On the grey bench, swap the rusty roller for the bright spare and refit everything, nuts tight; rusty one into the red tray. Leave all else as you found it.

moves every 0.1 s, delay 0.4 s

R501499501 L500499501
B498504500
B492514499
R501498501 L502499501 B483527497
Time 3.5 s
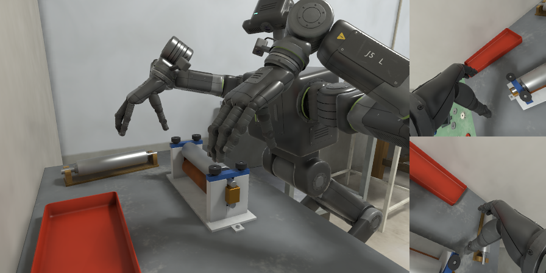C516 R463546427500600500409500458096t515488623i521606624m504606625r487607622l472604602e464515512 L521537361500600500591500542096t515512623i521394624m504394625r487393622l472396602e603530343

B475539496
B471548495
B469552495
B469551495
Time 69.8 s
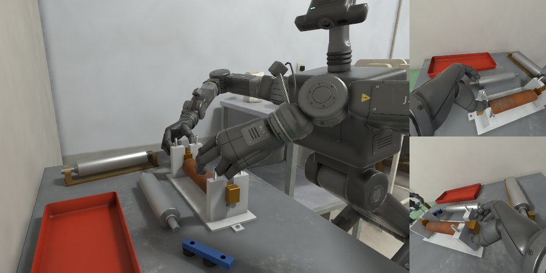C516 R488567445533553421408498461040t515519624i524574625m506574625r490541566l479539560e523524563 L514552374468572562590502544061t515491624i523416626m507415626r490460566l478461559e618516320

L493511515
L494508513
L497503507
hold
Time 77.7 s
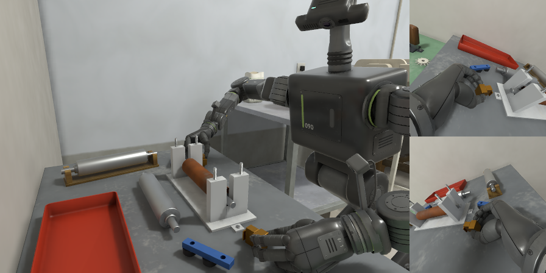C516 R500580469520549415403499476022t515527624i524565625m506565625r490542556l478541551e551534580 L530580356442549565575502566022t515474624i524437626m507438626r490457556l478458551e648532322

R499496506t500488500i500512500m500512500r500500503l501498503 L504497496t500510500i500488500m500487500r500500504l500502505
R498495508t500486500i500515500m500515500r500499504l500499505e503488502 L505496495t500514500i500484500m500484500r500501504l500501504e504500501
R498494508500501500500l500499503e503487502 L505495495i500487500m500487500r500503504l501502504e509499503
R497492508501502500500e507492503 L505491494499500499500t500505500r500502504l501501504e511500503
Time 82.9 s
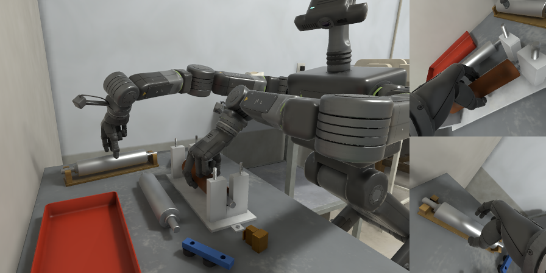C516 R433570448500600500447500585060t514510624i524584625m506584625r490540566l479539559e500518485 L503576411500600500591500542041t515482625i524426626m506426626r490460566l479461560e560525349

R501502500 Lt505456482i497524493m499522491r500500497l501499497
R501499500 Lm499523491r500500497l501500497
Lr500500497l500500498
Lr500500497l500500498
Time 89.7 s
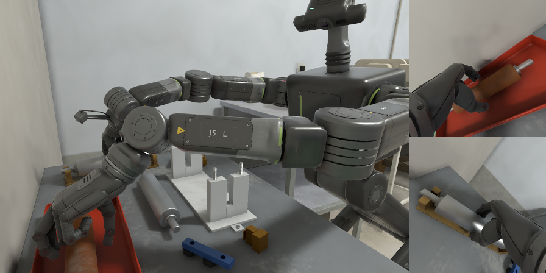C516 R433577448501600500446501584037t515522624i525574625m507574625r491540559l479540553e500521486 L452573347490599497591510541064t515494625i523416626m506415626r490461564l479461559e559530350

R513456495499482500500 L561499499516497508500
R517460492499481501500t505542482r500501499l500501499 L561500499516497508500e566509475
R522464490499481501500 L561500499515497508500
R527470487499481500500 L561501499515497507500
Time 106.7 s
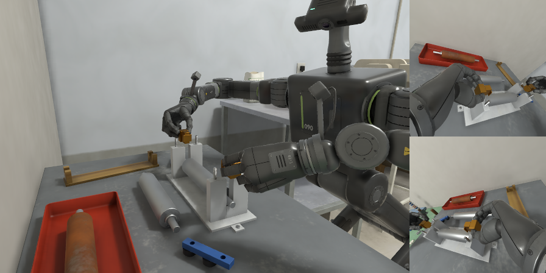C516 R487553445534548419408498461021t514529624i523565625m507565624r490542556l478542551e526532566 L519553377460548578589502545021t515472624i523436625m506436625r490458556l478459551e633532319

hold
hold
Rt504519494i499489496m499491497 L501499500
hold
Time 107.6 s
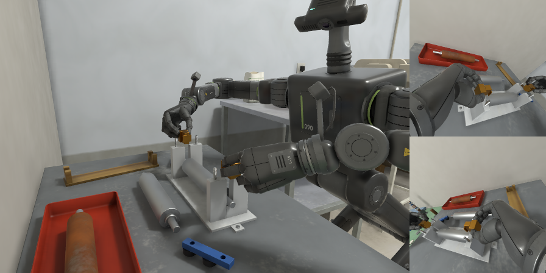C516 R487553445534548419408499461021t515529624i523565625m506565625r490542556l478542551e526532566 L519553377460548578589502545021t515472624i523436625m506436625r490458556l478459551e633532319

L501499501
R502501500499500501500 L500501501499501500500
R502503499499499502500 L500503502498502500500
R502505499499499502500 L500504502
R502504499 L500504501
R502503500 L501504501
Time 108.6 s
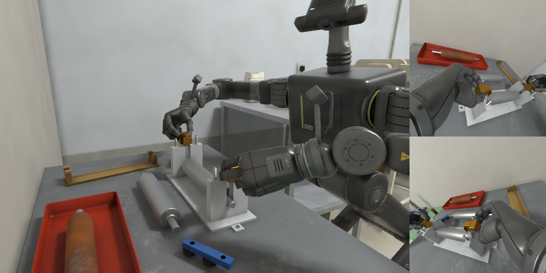C516 R488555445533548419408496460021t515529624i523565625m506565625r490542556l478542551e526532566 L519555377462550578590502543021t515472624i523436625m506436625r490458556l478459551e632532319

R501503500 L501503500
R501501500
hold
hold
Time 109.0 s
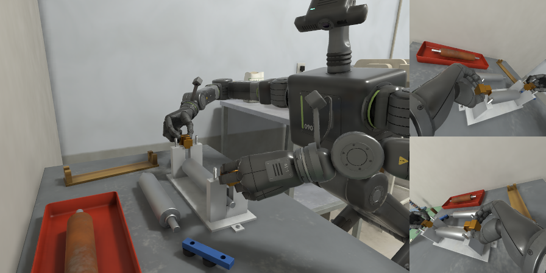C516 R488557445533548419408496460021t515529624i523565625m506565625r490542556l478542551e526533565 L519557377461550578590502543021t515472624i523436625m506436625r490458556l478459551e632533319

hold
hold
L501498501
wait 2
R501499501
R501503501 L501502500
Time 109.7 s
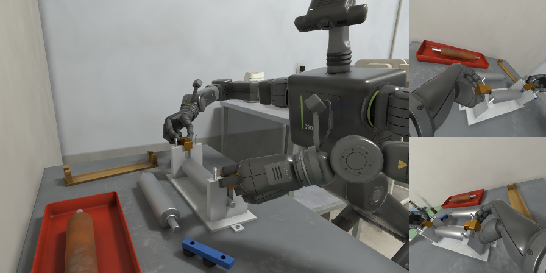C516 R488558445533548419408496460021t515529624i523565625m506565625r490542556l478542551e526533565 L519558377461550578590502543021t515472624i523436625m506436625r490458556l478459551e632533319

R501507500 L501506500
R501509500t502519494i499489497m499492498e499499499 L501510500
R501510500 L501511501
R501511501 L501511501
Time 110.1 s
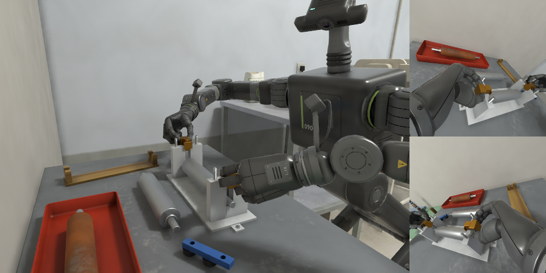C516 R488558445533548419408496460021t515529624i523565625m506565625r490542556l478542551e526533565 L519558377461550578590502543021t515472624i523436625m506436625r490458556l478459551e632533319

R501512501 L501512501
R502513500 L501513501
R501508499 L501508501
R502504500 L501504501
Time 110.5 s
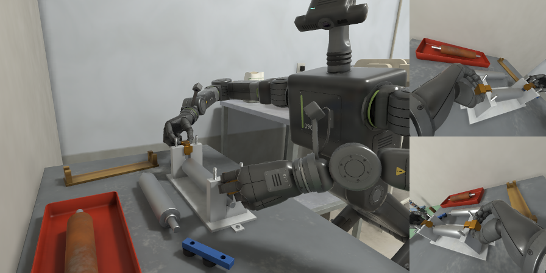C516 R488562445533548419408496460021t515529624i524565625m506565625r490542556l478542551e526533565 L519562377461549578590502543021t514472624i523437625m506436625r490458556l478459551e632534319

L501501501
hold
Li499511497m500510496r500499500l500499500
L501499500
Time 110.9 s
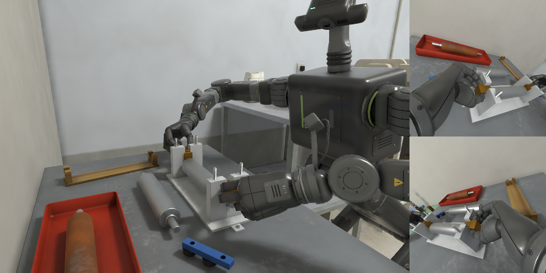C516 R488566445533548419408496460021t515529624i524565625m505565625r490542556l478542551e525534565 L519567377461549578590502543021t514472624i523437625m506436625r490458556l478459551e631535319

hold
hold
hold
hold
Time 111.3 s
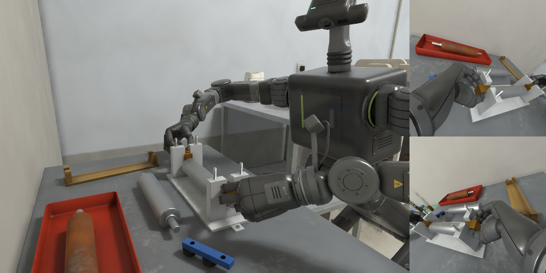C516 R488567445533548419408496460021t516529624i524565625m505565625r490542556l478542551e525535565 L519567377461549578590502543021t515472624i523437625m506437625r490458556l478459551e631535319

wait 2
Rt501519494m500492497
Rt500518495 Lt501478493i499510497m500509497
Rt500509498i499495499m500496499 Lt500489498i499505499m500504499
Rt501500500i500501500m499500500 L501500501t500501500i499500500m499500500
Rt500499500m500501500 L500500502i500499500m500499500
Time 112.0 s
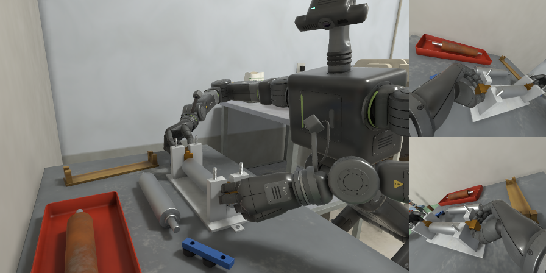C516 R488567445533548419408496460021t516529624i524565625m505565625r490542556l478542551e525535565 L519567377461550578590502543021t515472624i524437626m506437625r490457556l478458551e631535319

R501500500t500499500i500502500m500502500 Lt500501500i500498500m500498500
Rt500499500i500502500m500503500 Lt500501500i500497500m500498500
Rt500497500i500504500m500504500 Lt500503500i500496500m500497500
R500498502t500492500i500509500m500507500r500498503l500499501 L502497498t500508500i500488500m500491500r500500503l500500502
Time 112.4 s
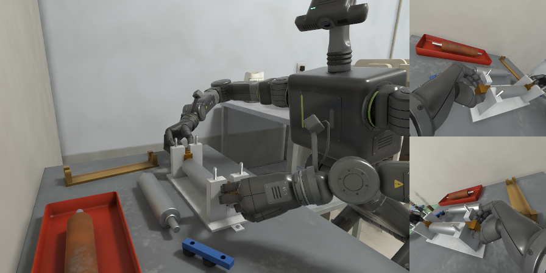C516 R488567445533548419408496460024t516527624i524566625m505566625r490542556l478542551e525535565 L519567377461549578590502543024t515474625i523436626m506436626r490457556l478458551e631535319

R498495507t500493500i500510500m501506500r500498506l500498505 L505494493t500513499i500481499m500486499r500500504l501502505
R496491513502501500500i500507500r500498506l500499504 L506485487497500498500t500514499i500481499m500485499r500501503l501503504
R494488518504502501500i500501500r500500503l500499503 L507474484494500497500t500508500i500491500m500490500r500502506l501502504
R494487520509504502500i500498500r500500502l501498503 L496465493487500494500l500500503
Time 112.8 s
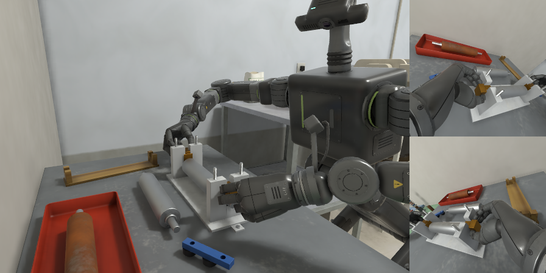C516 R488567445533548419408496460028t516526624i523567625m505569625r490542556l478542551e525535565 L519567377461549578590502543027t515476625i523435625m506433626r490457556l478458551e631536319

R495489520516507502500r500500502 L478462507480501490500r500500503l500500503
R495493520522510503500l501499502 L459467521475500488500i500501500r500500502
R494496521525511504500r500500502l500500501 L447476530474500487500e407472508
R495498521525511504500r500500502l500501501 L443488535476499488500l501500501e404467521
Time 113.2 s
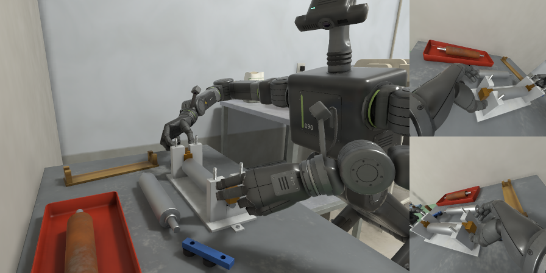C516 R486564450531551420408497462042t515519624i523576625m506574625r490540562l478540555e528533567 L521560371463555575590502543060t515490624i523414625m506417625r490459562l479461557e635532319

R497499521525511503500 L442495538477499489500r500501501e407467534
R498501521525511503500l500501501 L444504538477499489500e412473546
R498502520526511504500l500500501 L445512538475500489500e418476557
R499505517526511504500 L453525532475500489500e430485560
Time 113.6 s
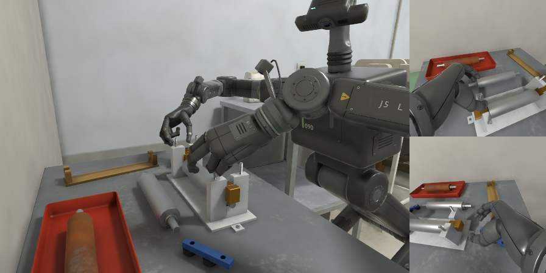C516 R483563459519575436403503475041t516519624i523574625m506575625r490540565l479538558e530530569 L505550379475582552591501542060t515490625i523415625m506416626r490459565l478461559e610525320

R499507514526511503500 L466534523477500489500e446494555
R500510510524510503500 L481534513483500492500e466504538
R501511505521509503500 L493526504490500496500e482506521
R502510502516507502500 L499515500
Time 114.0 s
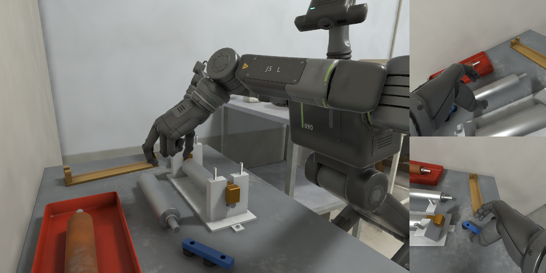C516 R481564469507593464400504492041t516519624i523574625m506575625r490540566l478539559e526527565 L482553394490597522591500542060t515490625i523415625m506416626r490460566l479461559e574513337

R502508500509504501500 L501506499499500500500
R502506500505501500500
R501503500502500500500 L501500501
hold
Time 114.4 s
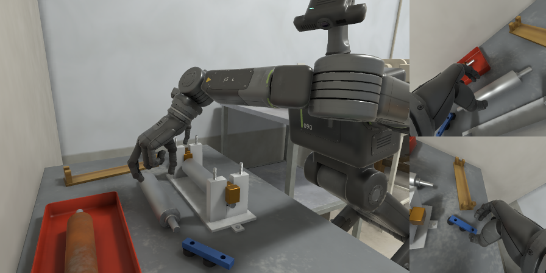C516 R480569474500600494400500507041t516519624i523574625m506575625r490540566l478539559e516525555 L475566398500600501591500542060t515490625i523415625m506416626r490460566l479461559e558512354

hold
hold
hold
hold
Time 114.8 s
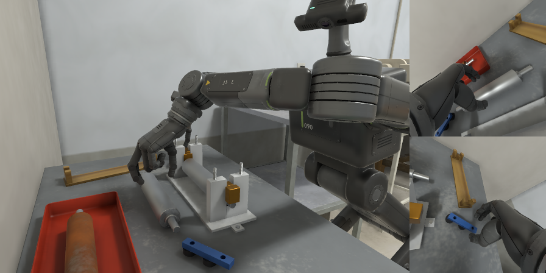C516 R480571475499600500400499509041t516519624i523574625m506575625r490540566l478539559e513525551 L475567398500600501591500542060t515490625i523415625m506416626r490460566l479461559e558513355

hold
L502499499
R502499499
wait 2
L501499499
L501504499499500500500
L501510499
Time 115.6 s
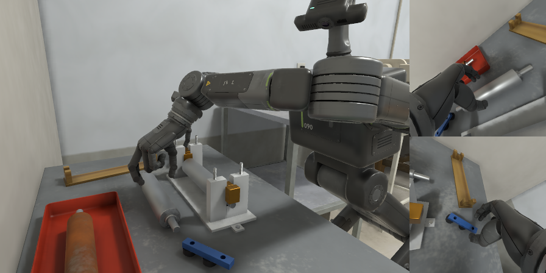C516 R480571474499600500400499509041t516519624i523574625m506575625r490540566l478539559e513525551 L475567398500600501591500541060t515490625i523415625m506416626r490460566l479461559e558513354

L501517499
L501521499
L501522499
L501519499
L501516500e498507501
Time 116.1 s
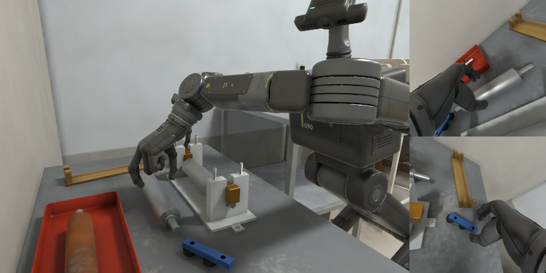C516 R481571474499600500400499509041t516519624i523574625m506575625r490540566l478539559e513525551 L475569398500600500591500542060t515490625i523415625m506416626r490460566l479461559e557514355

L501513500e498504502
L502507500
hold
hold
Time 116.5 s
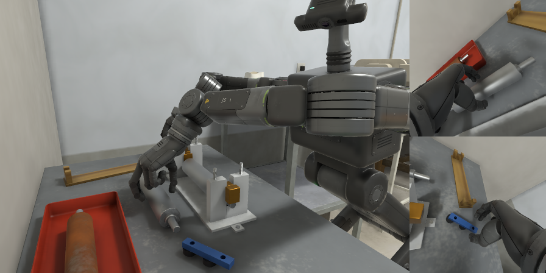C516 R481571474499600500400499509041t516519624i523574625m506575625r490540566l478539559e513525551 L475578397500600500591500541060t515490625i523415625m506416626r490460566l479461559e557519354

hold
R500503500t499503500i500498500m500497500 Lt500498500i500503500m500503500
R499508501t500505500 Lt500492500i500509500m500509500
R499513501t501518496i499492498m500491497r500500498l501501499 Lt500488500i500512500m500512500
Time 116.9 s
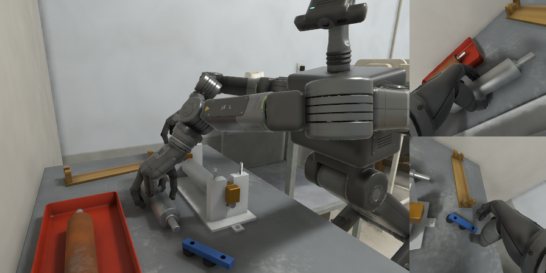C516 R481571474499600500400499509041t516519624i523574625m506575625r490540566l478539559e513525551 L475581397500600500591500541060t515490625i523415625m506416626r490460566l479461559e556520354

R500516501t500503500i500497500m500497500r500500501l501500500 Lt500489500i500512500m500513500
R501515500t501513497i500493499m500493498r500500499l500500499 Lt500490500i500512500m500513500
R501511500t499493501i501501501m500502501r500500501l500500501 Lt500494498i500503499m500504498
R501505500t499494501 Lt502476493i499510497m500510495r500500498l500500498
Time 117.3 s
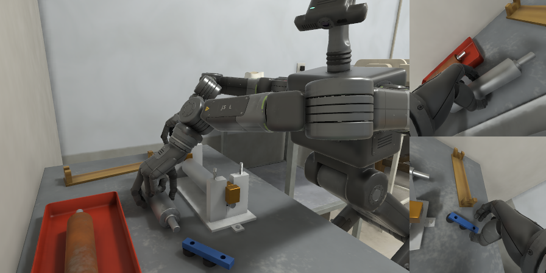C516 R480573474499600500400499509037t515521624i523573625m506572625r490540566l478539559e513525551 L475581397500600500591500541054t515488625i523419625m506419626r490460566l479461559e556520354

Lt504459485i498516495m499517492r500500497
Lt505456483i498520494m499520491l500500497
Lt505456483i498523494m499523491r500500497
Lr500500497l501499498
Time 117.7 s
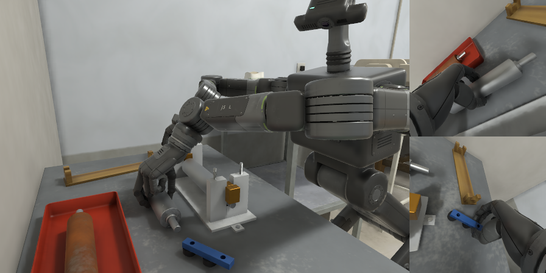C516 R480579475499600500400499509023t516530623i524568625m506567624r490540565l479539559e513528552 L475582397500600500591500542040t515482625i524428626m506428626r490460566l479461559e556520354

L500496499i498523493r500500497l501499498
L501492499t505457482r500500497l500499498
L501485500
L501476500r500499497l500500498
L501469500
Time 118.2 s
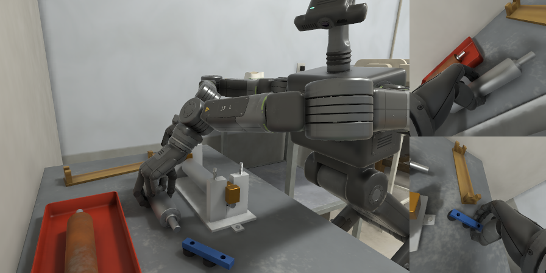C516 R480580475499600500400499509031t515524624i524569625m506569625r490540566l479539560e513528552 L475582397500600500591500541037t515479624i524428625m506428625r490460562l479460556e556520354

L503458500l500499498
R502499499 L505450501501500501500r499499499
L510445504502500501500e507473500
L517446507e509473499
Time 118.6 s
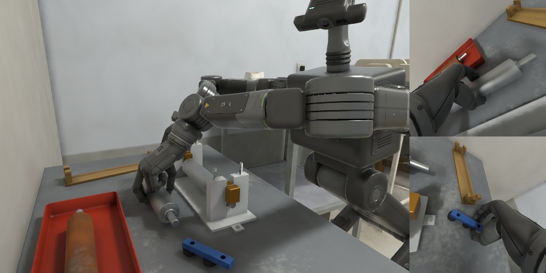C516 R480580475499600500400499509031t515524624i524569625m506569625r490540566l479539560e513528552 L475578397500600500591500542037t515479624i525428625m507428625r491460559l479460554e557518354

Re499496498 L528453512502500501500r500499499l500500499e511475497
L537462518e513478494
L545478521502500501500e513484493
L548491523e510490494
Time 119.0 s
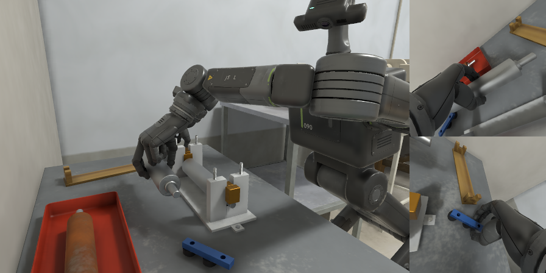C516 R480580475499600500400499509031t515524624i524569625m506569625r490540566l479539560e513528552 L476563398499600500591500542037t515479624i525428625m507428626r490459557l478459552e559510354

L543506520502499500500e506498494
L532514515e501502498
L517516507e499505498
L507513502e498507499
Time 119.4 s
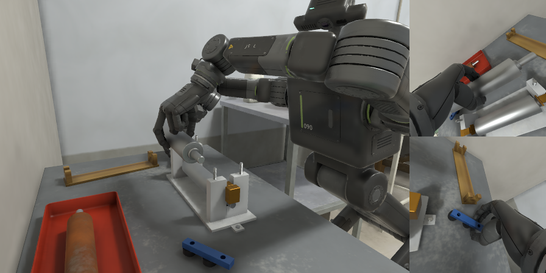C516 R480580475499600500400499509031t515524624i524569625m506569625r490540566l479539560e513527552 L490547405498600503591501542037t515479624i525428625m507428626r490458556l478459551e564501351

L502506500e499503499
L501501499
hold
hold
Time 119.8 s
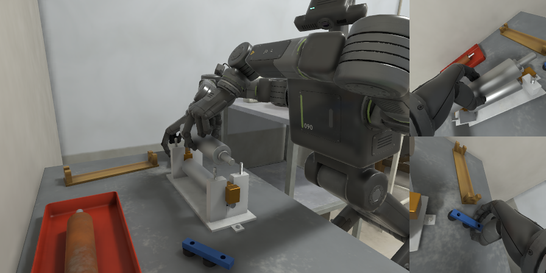C516 R480580475499600500400499509031t515524624i524569625m506569625r490540566l479539560e513527551 L503552411498600504591500542037t515479624i525428625m507428626r490458556l478459551e566501350

hold
hold
hold
L502497500
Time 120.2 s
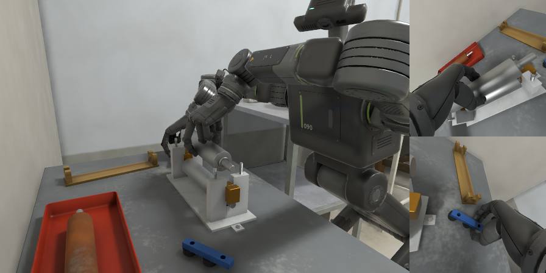C516 R480580475499600500400499509031t515524624i524569625m506569625r490540566l479539560e513527551 L503555411498600505591500542037t515479624i525428625m507428626r490458556l478459551e565502349

L502500499501500501500
L502502499
L502502499
L502502500
L502502500
L502502499
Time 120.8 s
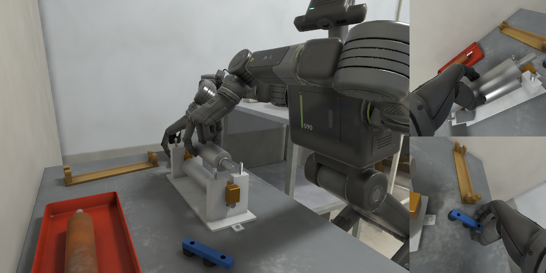C516 R480580475499600500400499509031t515524624i524569625m506569625r490540566l479539560e513527551 L503555411498600505591500542037t515479624i525428625m507428626r490458556l478459551e565503349

L502502498
L502502498
L502501498
L502501498499500500500
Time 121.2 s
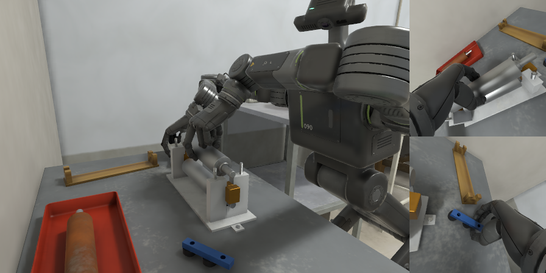C516 R480580475499600500400499509031t515524624i524569625m506569625r490540566l479539560e513527551 L503557411497600505591500542037t515479624i525428625m507428626r490458556l478459551e565504349

L502502499498500499500t506457482i496523492r500499500
L502502500498500499500
L501502500498500499500
L501502500
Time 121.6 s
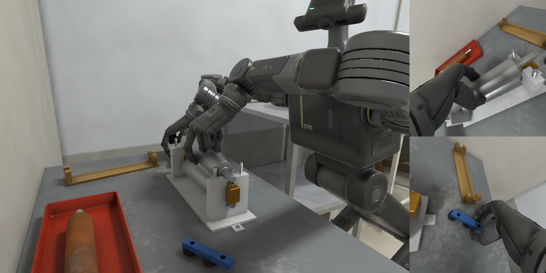C516 R480580475499600500400499509031t515524624i524569625m506569625r490540566l479539560e513527551 L504560411497600505591500542037t515479624i525428625m507428626r490458556l478459551e565506348

L501503500499500500500
L501502500499500500500
L501501500
hold
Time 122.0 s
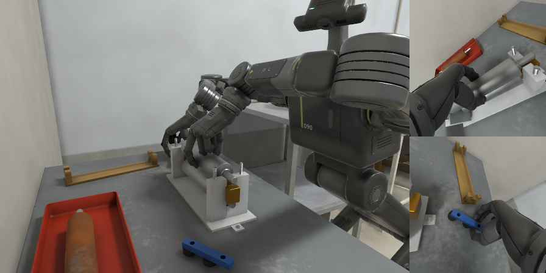C516 R480580475499600500400499509031t515524624i524569625m506569625r490540566l479539560e513527552 L504562410499600503591500542037t515479624i523428625m506428625r490457556l478459551e564506349

L502498500500499500500
hold
hold
L501498499
